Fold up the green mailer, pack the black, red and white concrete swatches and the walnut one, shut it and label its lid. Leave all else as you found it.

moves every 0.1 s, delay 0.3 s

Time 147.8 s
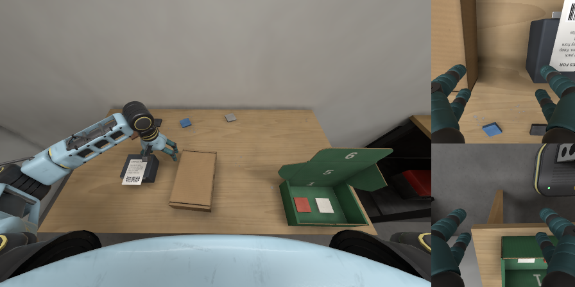C557 R630631231500600500400500502092t519446631i519554631m481554631r481446631e602513199 L445631322500600500400500501092t519554631i519446631m481446631r481554631e389580270 E500556

B529559500
B527556500
B526552500
B524548500
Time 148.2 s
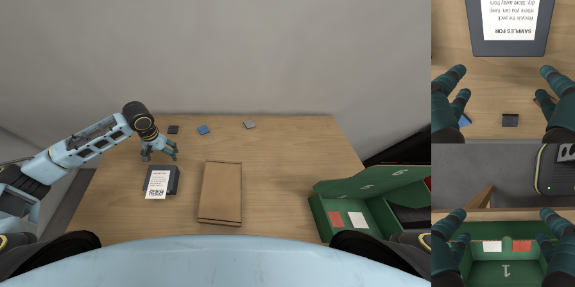C557 R630631231500600500400500502092t519446631i519554631m481554631r481446631e605513197 L445631322500600500400500501092t519554631i519446631m481446631r481554631e392580268 E500556

B522544500
B519539500
B517534500
B514529500
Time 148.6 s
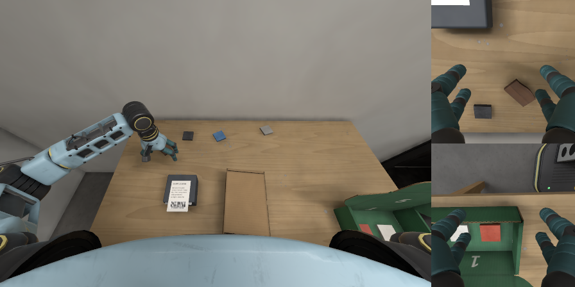C557 R630631231500600500400500502092t519446631i519554631m481554631r481446631e605512197 L445631322500600500400500501092t519554631i519446631m481446631r481554631e391580269 E500556

B512525500
B509519501
B507514500
B504508500
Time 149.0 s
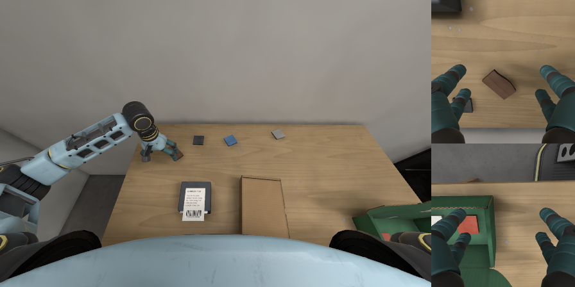C557 R630631231500600500400500502092t519446631i519554631m481554631r481446631e604512198 L445631322500600500400500501092t519554631i519446631m481446631r481554631e390580269 E500556

hold
hold
hold
hold
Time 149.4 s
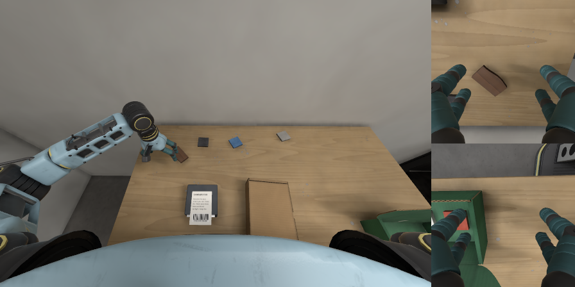C557 R630631231500600500400500502092t519446631i519554631m481554631r481446631e603512198 L445631322500600500400500501092t519554631i519446631m481446631r481554631e389580270 E500556

hold
hold
L507500516500487500500
L517501533500475500500
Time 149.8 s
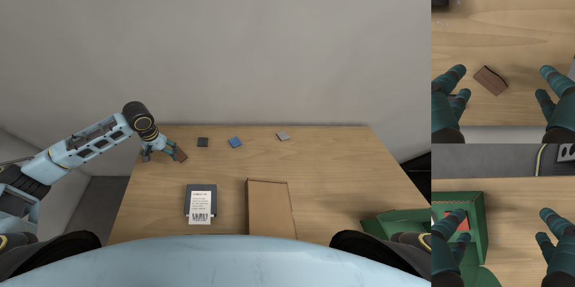C557 R629631231500600500400500502092t519446631i519554631m481554631r481446631e602513199 L445631322500600500400500501092t519554631i519446631m481446631r481554631e388580270 E500556

L524504545500465500500
L525510547500462500500
L518525535500465500500
L511537521501470500500
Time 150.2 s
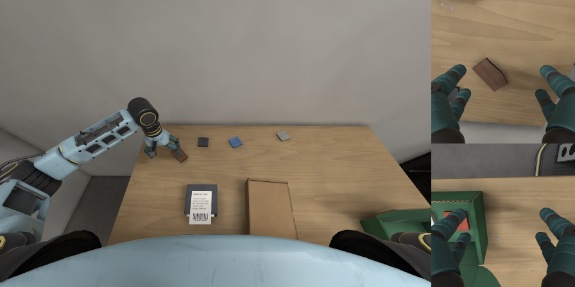C557 R630631231500600500400500502092t519446631i519554631m481554631r481446631e602513199 L449632330500600500402500480092t519554631i519446631m481446631r481554631e396583277 E500556

L504533508501481500500
hold
hold
L499502499501499500500
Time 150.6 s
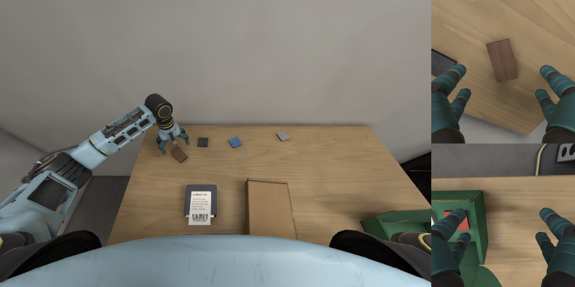C557 R629631231500600500400500502092t519446631i519554631m481554631r481446631e602512198 L454642340500600499416500446092t519554631i519446631m481446631r481554631e405588281 E500556

hold
hold
L499514499500494500500t500487500i500512500m500511500r500489500
L498528498500488500500i500513500r500488500
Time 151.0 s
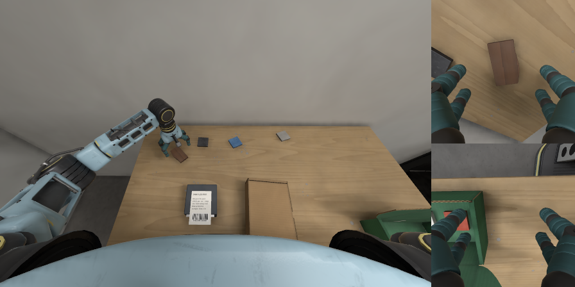C557 R630631231500600500400500502092t519446631i519554631m481554631r481446631e602513199 L454643340500600500417500445092t519554631i519446631m481446631r481554631e405589281 E500556

L498537498500486500500t500488500i500512500m500511500r500489500
L497537498501487500500t500488500i500512500m500511500r500489500
L498531498501491500500t500488500i500512500m500511500r500489500
L499525498t500489500i500512500m500511500r500489500
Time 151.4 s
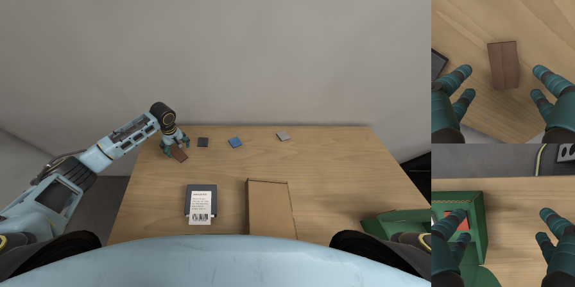C557 R629631231500600500400500502092t519446631i519554631m481554631r481446631e602513199 L454652340500600499424499436067t519541631i519458631m481457631r481543631e406591280 E500556

L499515499t500495500i500505500m500510500r500490500
Lt500501500i500501500m500505500r500495500
Lt500496499i500506499m500506499r500494499
Lt500486497i500520496m500519496r500481496
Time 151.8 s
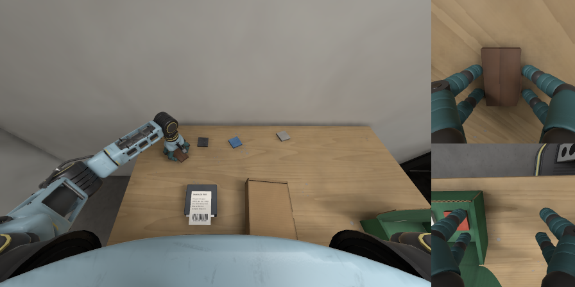C557 R630631231500600500400500502092t519446631i519554631m481554631r481446631e602513199 L454659340500600500428500431048t519531631i519467631m481467631r481533631e408594279 E500556

Lt500478494i500532490m500531490r500469490
Lt500478494i500533489m500533489r500467489
Lt500481495i500530491m500530491r500471491
L498503499t500483496i500528492m500527492r500475493
Lt500485496i500525493m500525493r500477494
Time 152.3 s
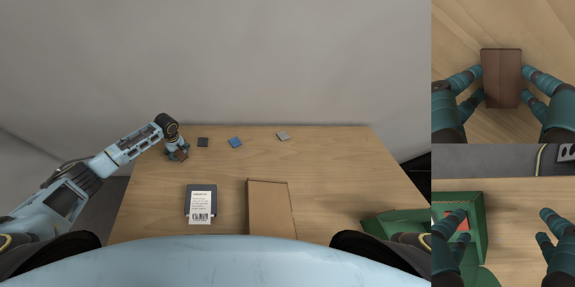C557 R629631231500600500400500502092t519446631i519554631m481554631r481446631e602513199 L453659340500600501428500431044t519529630i519468631m481468631r481531631e408594279 E500556

Lt500486497i500524494m500523494r500478495
Li500523494m500522494r500479495
L498501499t500487497i500522494r500480495
L498492499i500522495m500521495
L498478499r500481495
L499458499
L500443498500503500500
L502439494500513500500
L503443488499526500500
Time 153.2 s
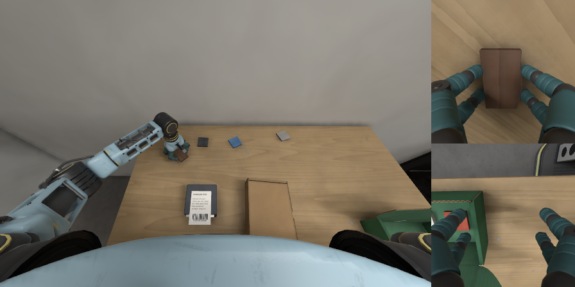C557 R630631231500600500400500502092t519446631i519554631m481554631r481446631e602512198 L453655339500600500428500431045t519529630i519468631m481468631r481531631e407593278 E500556

L507457476499537500500e485483501
L510472464499544500500e483487496
L514485454499547500500
L515493452499546500500
